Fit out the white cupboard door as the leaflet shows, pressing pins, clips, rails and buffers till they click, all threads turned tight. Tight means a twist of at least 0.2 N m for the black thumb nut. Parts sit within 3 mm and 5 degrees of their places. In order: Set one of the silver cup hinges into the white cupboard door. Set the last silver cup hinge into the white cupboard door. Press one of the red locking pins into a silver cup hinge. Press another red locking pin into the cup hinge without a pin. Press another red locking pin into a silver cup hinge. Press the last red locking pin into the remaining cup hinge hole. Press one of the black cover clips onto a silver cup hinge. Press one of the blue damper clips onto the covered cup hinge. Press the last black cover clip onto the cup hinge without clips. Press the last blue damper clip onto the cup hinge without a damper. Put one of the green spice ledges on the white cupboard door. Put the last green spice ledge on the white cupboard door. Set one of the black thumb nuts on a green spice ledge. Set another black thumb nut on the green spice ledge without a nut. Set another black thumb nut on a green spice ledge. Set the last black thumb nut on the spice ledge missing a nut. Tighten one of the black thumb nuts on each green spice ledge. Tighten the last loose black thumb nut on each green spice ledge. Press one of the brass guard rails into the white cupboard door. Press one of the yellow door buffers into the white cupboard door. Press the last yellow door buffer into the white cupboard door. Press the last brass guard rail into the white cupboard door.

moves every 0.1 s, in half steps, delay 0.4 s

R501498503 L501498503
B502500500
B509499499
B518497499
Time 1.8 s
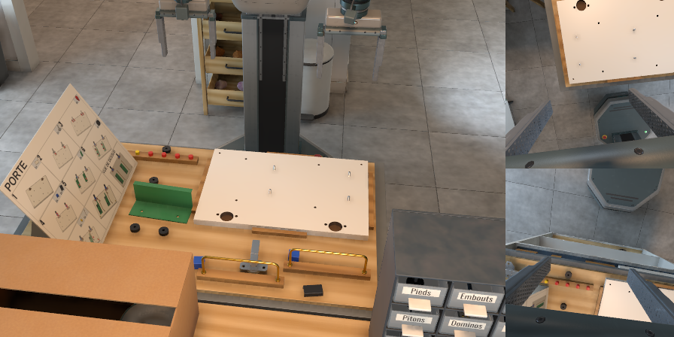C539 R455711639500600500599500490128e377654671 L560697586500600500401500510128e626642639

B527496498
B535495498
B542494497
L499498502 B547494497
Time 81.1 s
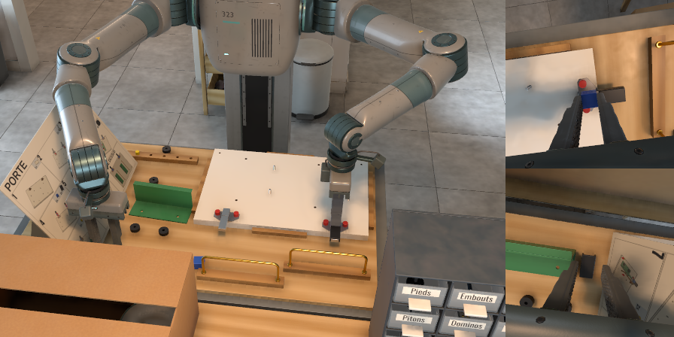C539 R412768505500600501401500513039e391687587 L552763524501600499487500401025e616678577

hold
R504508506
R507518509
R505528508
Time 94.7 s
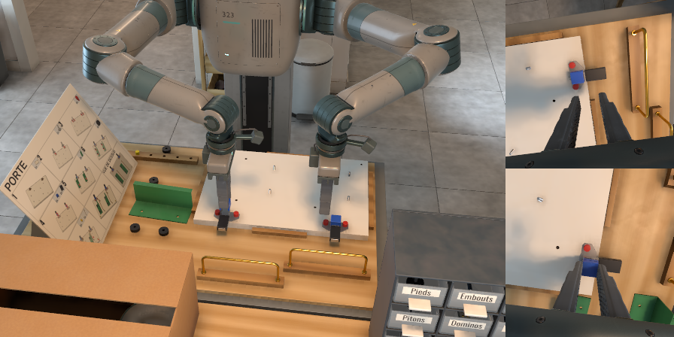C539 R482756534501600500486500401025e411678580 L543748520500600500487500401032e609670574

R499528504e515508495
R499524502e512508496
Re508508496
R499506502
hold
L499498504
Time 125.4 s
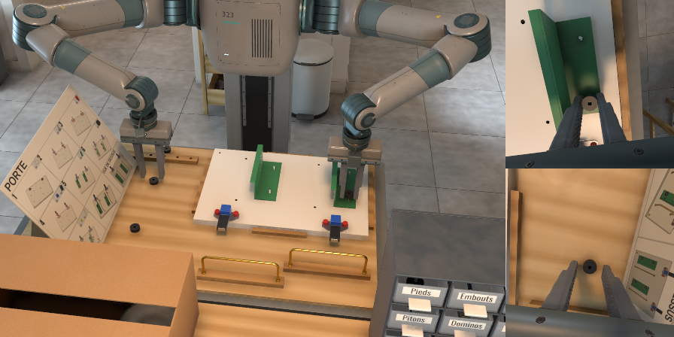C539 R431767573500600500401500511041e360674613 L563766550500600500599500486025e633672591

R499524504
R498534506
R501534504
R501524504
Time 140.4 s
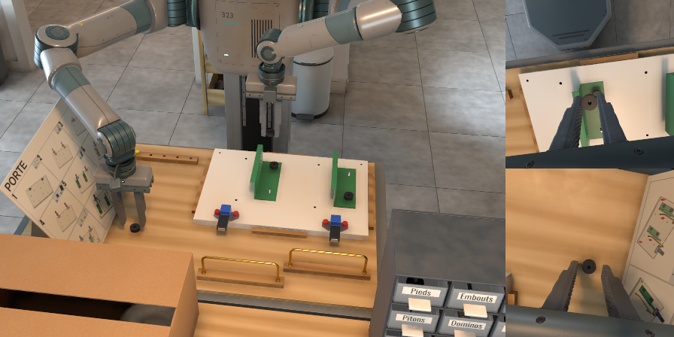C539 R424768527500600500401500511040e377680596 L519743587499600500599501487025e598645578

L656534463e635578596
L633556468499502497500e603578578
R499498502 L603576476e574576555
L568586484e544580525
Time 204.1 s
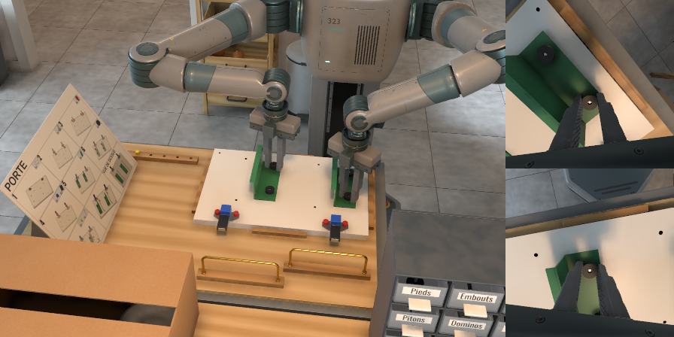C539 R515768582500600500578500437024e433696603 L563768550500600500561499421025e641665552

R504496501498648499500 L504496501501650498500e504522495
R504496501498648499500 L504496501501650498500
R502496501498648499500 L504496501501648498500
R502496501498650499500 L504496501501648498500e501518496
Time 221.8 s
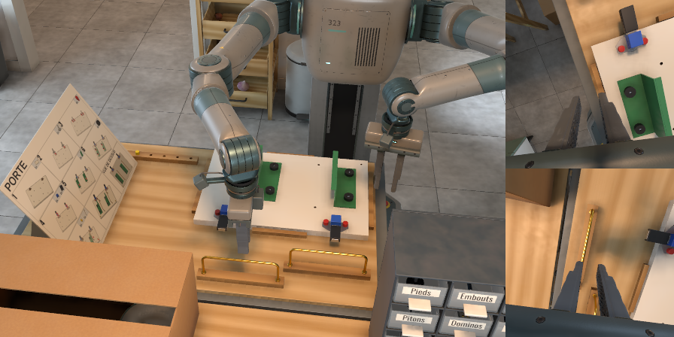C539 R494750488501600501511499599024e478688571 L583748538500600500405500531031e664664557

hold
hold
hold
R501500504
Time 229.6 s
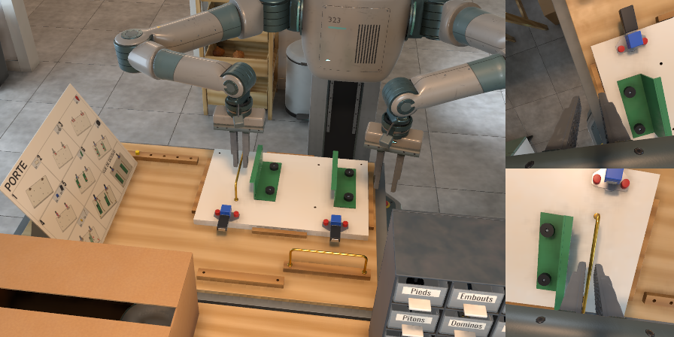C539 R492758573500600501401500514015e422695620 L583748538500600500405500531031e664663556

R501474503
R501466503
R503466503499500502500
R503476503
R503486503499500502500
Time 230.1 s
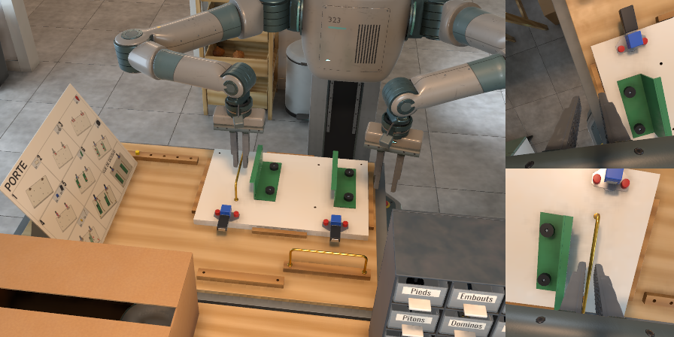C539 R492757572500600501401500514015e422694620 L583748538500600500405500531031e664663556

hold
hold
hold
R502498501500500500485
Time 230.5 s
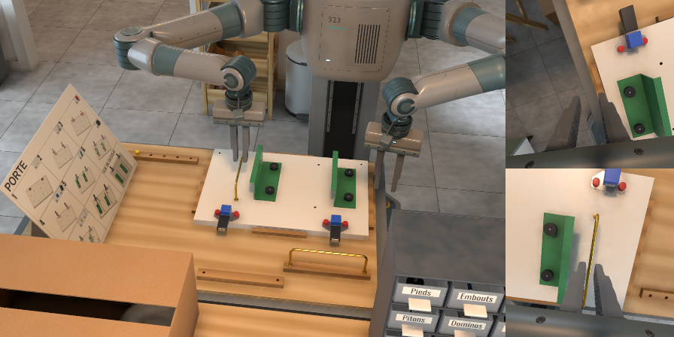C539 R492752573500600500401500514015e422693619 L583748538500600500405500531031e664663556

hold
hold
hold
R501506503
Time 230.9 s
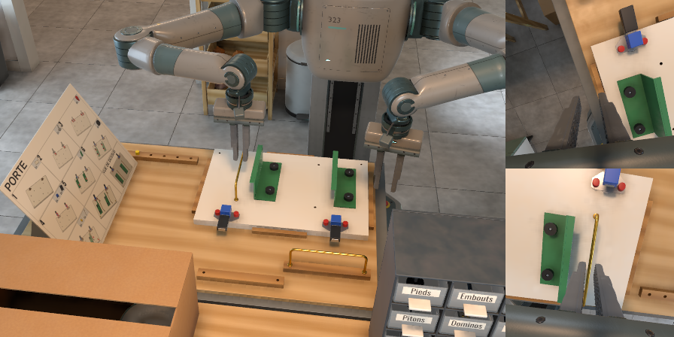C539 R492752573500600500401499514000e422692619 L583748538500600500405500531031e664663556

R501520503
R501534503
R501542503
R501538503
hold
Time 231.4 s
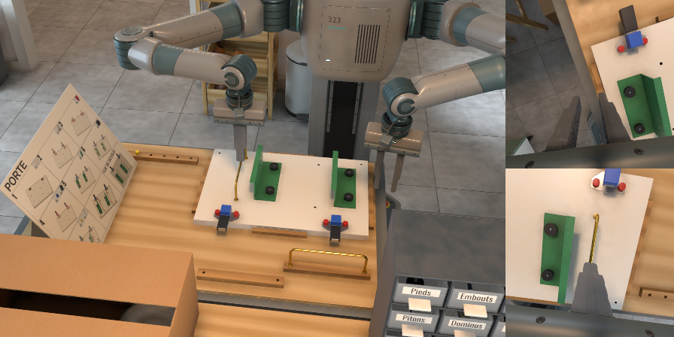C539 R492753573500600500401500514000e422693619 L583748538500600500405500531031e664663556

R501524503
R501512503
R501500503
R501488503
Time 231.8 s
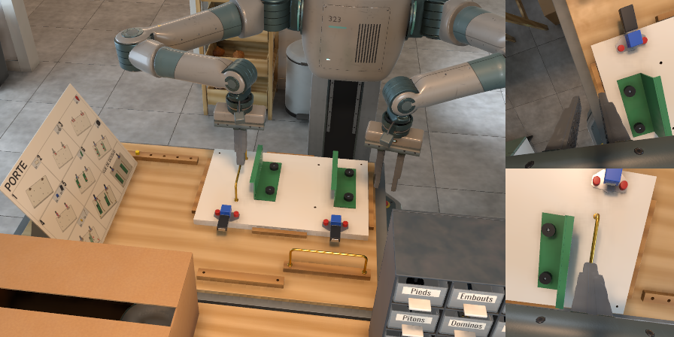C539 R492756573499600499401499514000e422695620 L583748538500600500405500531031e664663556

R501482503
hold
hold
hold
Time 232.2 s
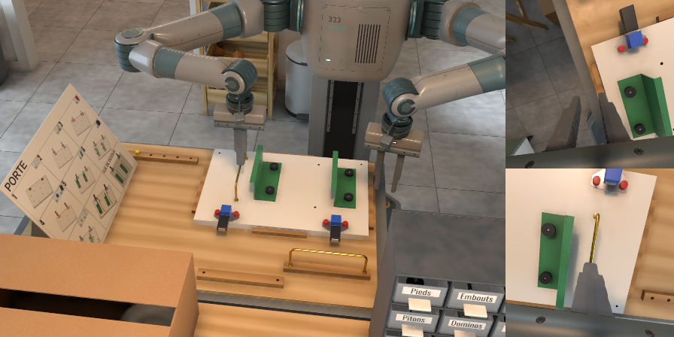C539 R492756573499600500401499514000e422695619 L583748538500600500405500531031e664663556

hold
hold
R501498503500500500515
hold
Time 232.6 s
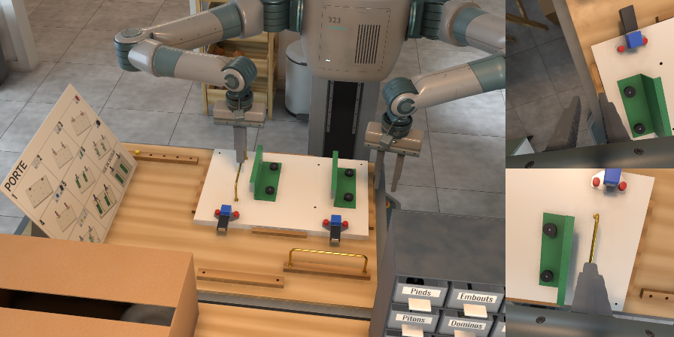C539 R492754573500600500401500514000e422694619 L583748538500600500405500531031e664663556

hold
hold
R502508501e501500498
R502522501e501504498
R502528501
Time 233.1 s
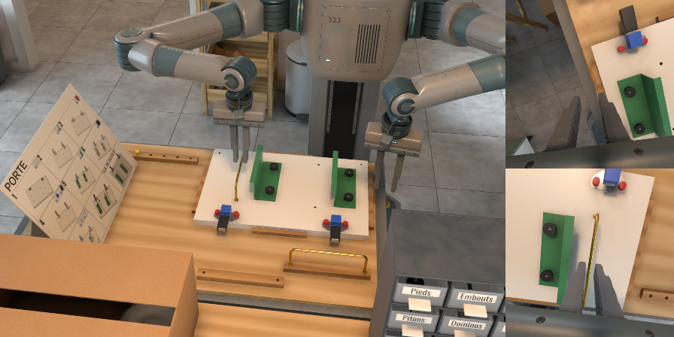C539 R492754573500600500401500514015e422694619 L583748538500600500405500531031e664663556

hold
R502508501
hold
hold
hold
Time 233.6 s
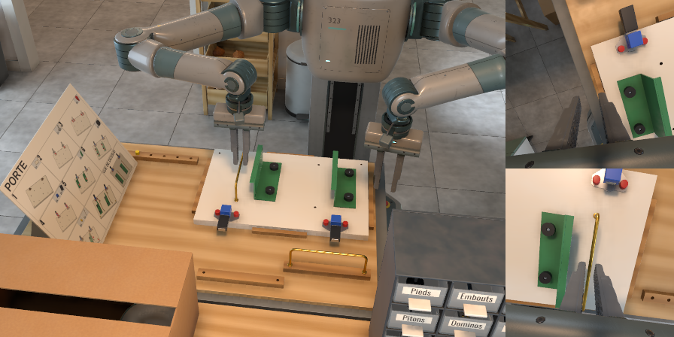C539 R492757573500600501401500514015e422694620 L583748538500600500405500531031e664663557

R501498503500500500485
hold
hold
hold
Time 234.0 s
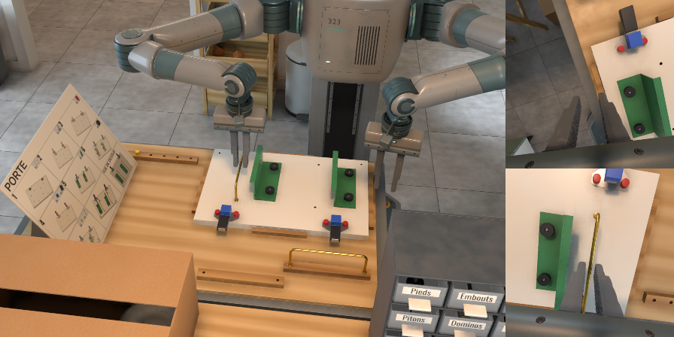C539 R492758573500600500401500514015e422695620 L583748538500600500405500531031e664663557

hold
R502494501
R502492501
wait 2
R501492503500500500510
hold
R501494503
hold
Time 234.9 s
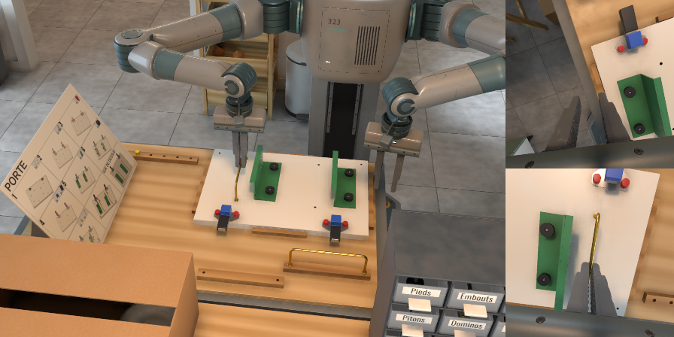C539 R492758573500600500401500514005e422695620 L583748538500600500405500531031e664663557

R502496501
R502478501
R501458503
R492450505497502501500
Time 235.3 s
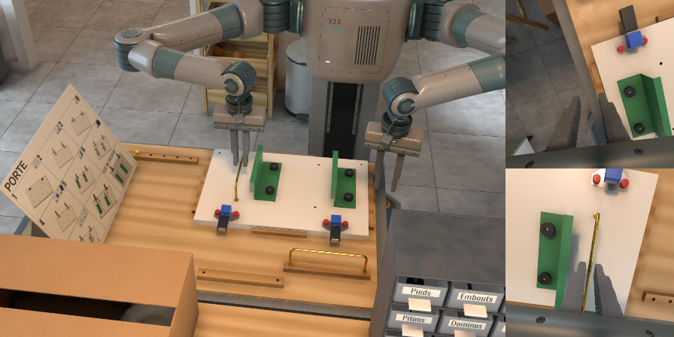C539 R492757573500600500401500514015e422694620 L583748538500600500405500531031e664663557

R479454511500504500500
R445466522500506500500
R414476532500510500504
R380486543500512500500
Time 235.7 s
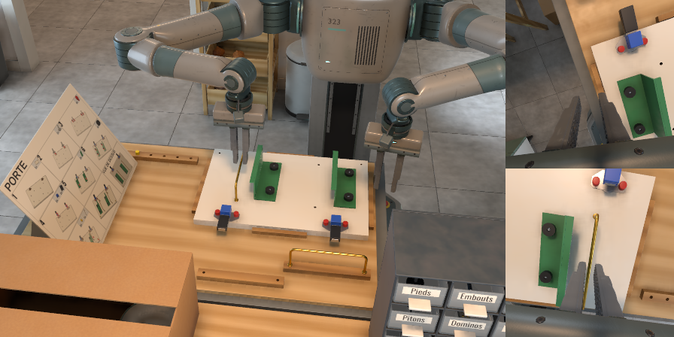C539 R492752573500600500401500514015e422692620 L583748538500600500405500531031e664663557

R362496552500512500500
R350504556500512500500e456500650
R347510557499512502504
R345514556499512502500
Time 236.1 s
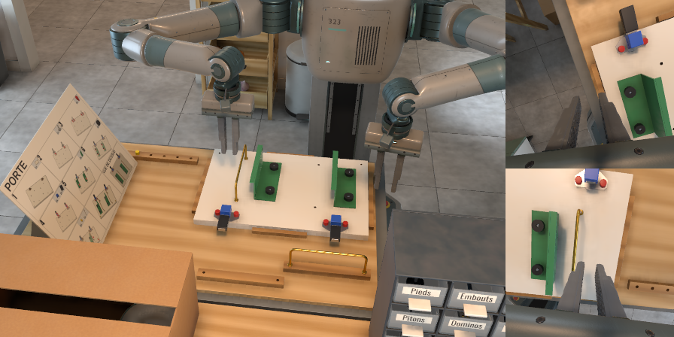C539 R480748577500600500402500519019e416691632 L583748538500600500405500531031e664664557

R347518557501512503500
R348522555501512503500
R348526555501510503503
R348530555499510502500
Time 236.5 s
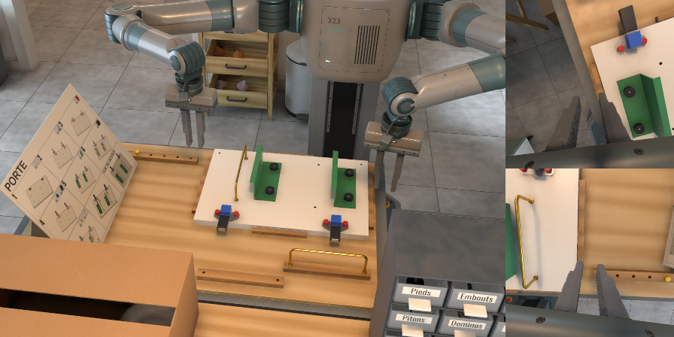C539 R454749586500600500403500525023e409691658 L583748538500600500405500531031e664663557

R352534555499512502500
R364540552499512502500
R381544546499512502500
R414544532499510502500
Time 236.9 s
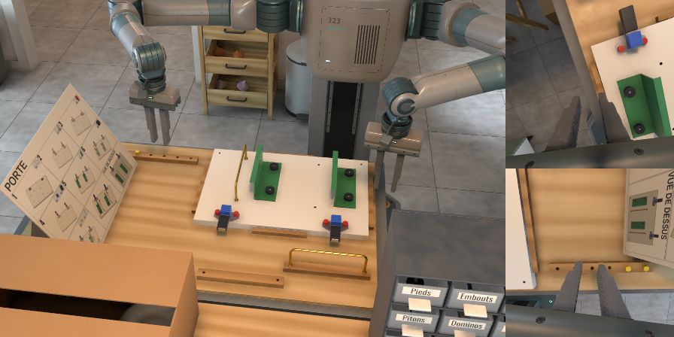C539 R429754595500600500405500531026e408691677 L583748538500600500405500531031e664663557

R448540521
R475526510
hold
hold
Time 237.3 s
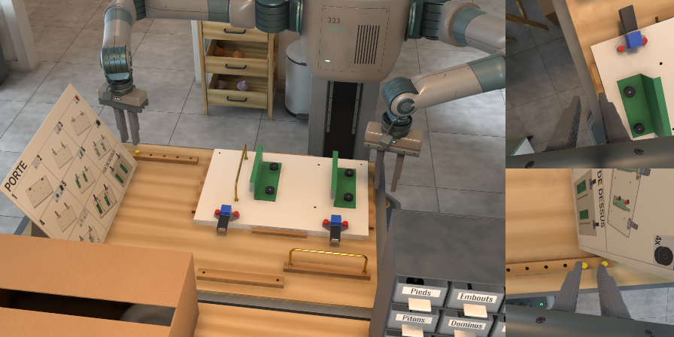C539 R408761602501600500407500538026e409690688 L583748538500600500405500531031e664663557

hold
hold
R504510501
R504522501500502500500
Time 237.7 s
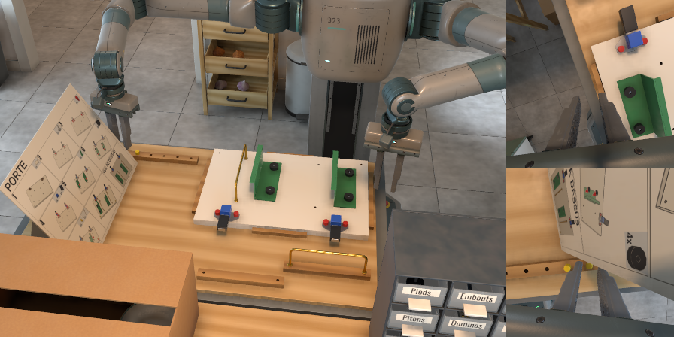C539 R405765603500600500408500539026e409690689 L583748538500600500405500531031e664663557

R506530502
R504530501
R504520501
hold
hold
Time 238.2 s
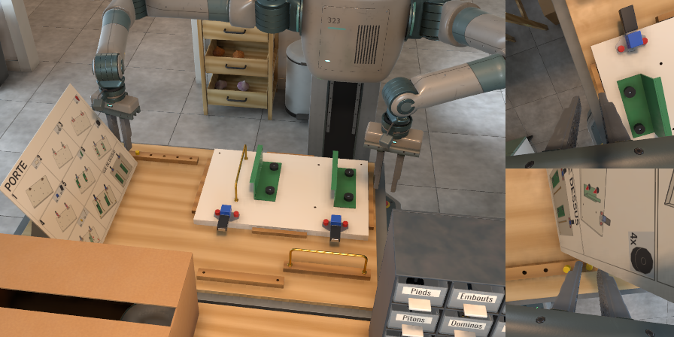C539 R405768604500600500408500539026e409690688 L583748538500600500405500531031e664663557

hold
R501498503500500500474
hold
hold
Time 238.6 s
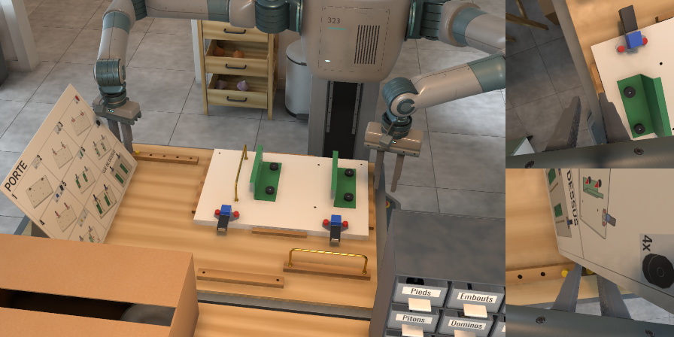C539 R406771603500600500408500539026e409690688 L583748538500600500405500531031e664663557

hold
R502494501
R502476501
R504454499
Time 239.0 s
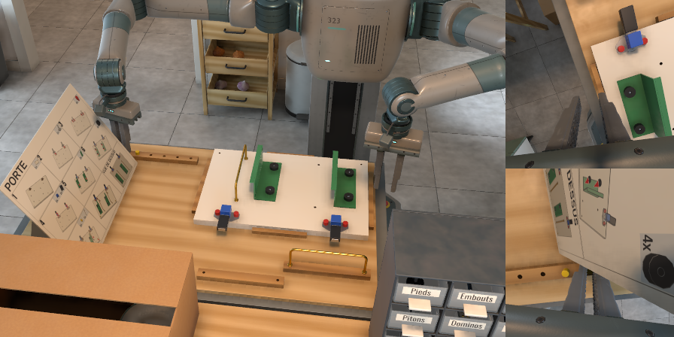C539 R405771604500600500408500539011e409690688 L583748538500600500405500531031e664663557

R516442502e498504499
R536444500
R574454501
R611462498
R646472498
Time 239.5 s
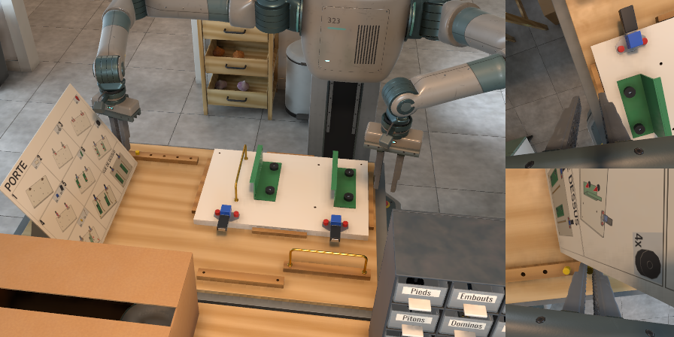C539 R406765603500600500408500539011e409690689 L583748538500600500405500531031e664663557

R665480496
R675490498
R677496499
R679504499e497508399 Le496500499
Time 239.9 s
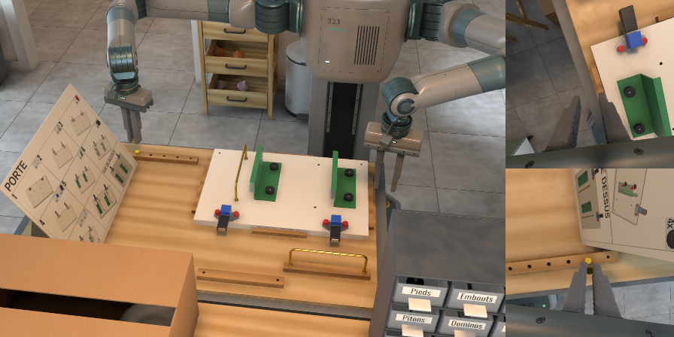C539 R421759603499600500408499539011e409691687 L583748538500600500405500531031e664664557

R675510498
R660514499
R640518500
R597524501
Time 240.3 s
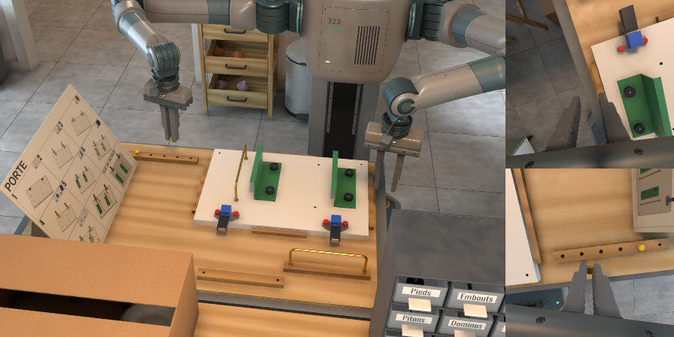C539 R449758602499600500408499539011e408692676 L583748538500600500405500531031e664664557

R559526500
R527520501
R512510502
R506502502500498500500
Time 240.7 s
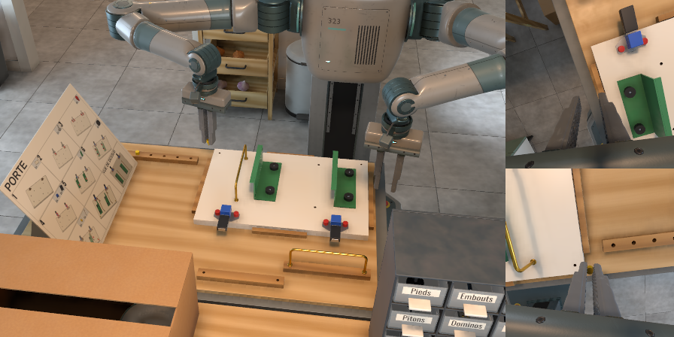C539 R472761601499600500408499539011e409694657 L583748538500600500405500531031e664663557

hold
hold
hold
R500510500
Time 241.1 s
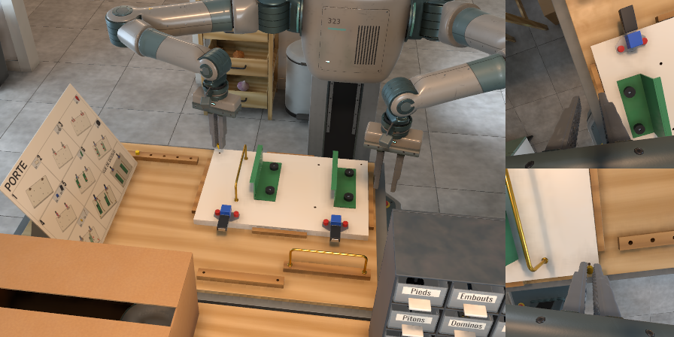C539 R476764602500600500408500539011e410695655 L583748538500600500405500531031e664663557

R502522501
R502528501
R501526503
hold
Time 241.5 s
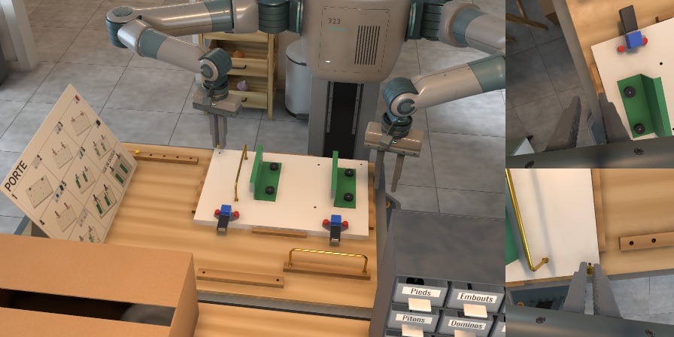C539 R476764601500600500408500539011e410695654 L583748538500600500405500531031e664663557

R501506503
hold
hold
hold
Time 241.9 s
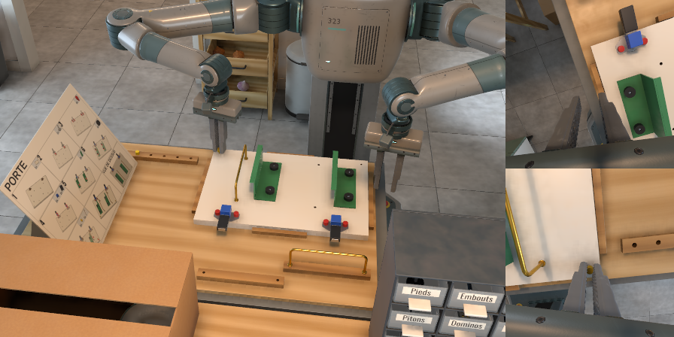C539 R476769601500600501408500539011e410697654 L583748538500600500405500531031e664663557

R502508501
R502516501
R502524501
R502530501
R501532503
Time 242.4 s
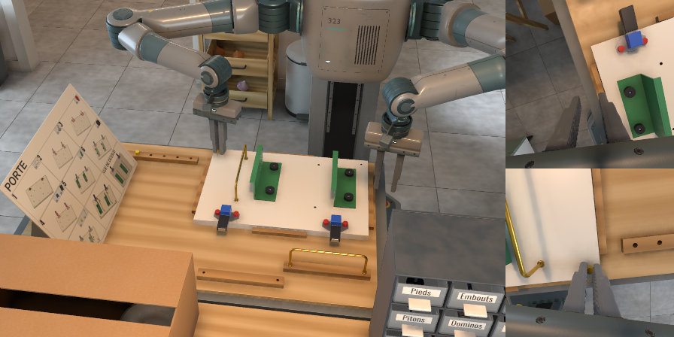C539 R476769601500600500408500539011e410697654 L583748538500600500405500531031e664663557

R501528503
R501518503
R501508503
R501498503
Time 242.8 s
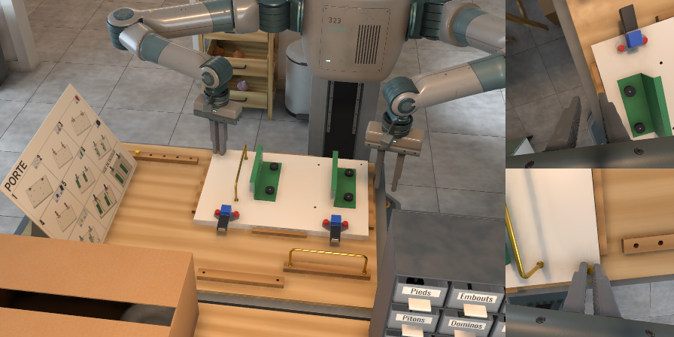C539 R476770601499600500408499539011e410697654 L583748538500600500405500531031e664663556

R501492503
R501490503
hold
hold
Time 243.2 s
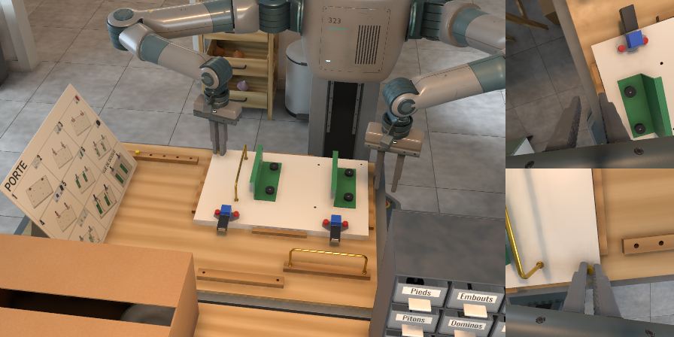C539 R476770601500600500408500539011e410697654 L583748538500600500405500531031e664664557

hold
hold
R502492501
R502494501
R502496501
